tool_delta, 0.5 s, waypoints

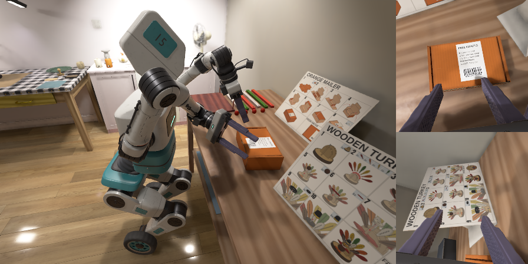R 182 425 535, 75 24 -62, -31 95 0, 70. L 191 388 709, 42 91 1, 2 0 -100, 71. Base. Camera 585, 0 56 83, 100 0 0

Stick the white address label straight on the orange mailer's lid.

done
